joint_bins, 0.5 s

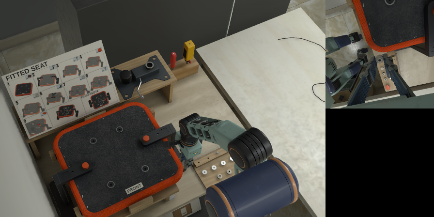R joints -52 7 -44 135 7 40 92, 342 48 292, 0 -1 -100, 100 0 0, 21. Torso joints 409. Base. Camera -265 526 1865, 46 -27 -84, -47 -88 3

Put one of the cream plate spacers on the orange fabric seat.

102 146 153 84 136 156 178 22 128 128 128 128
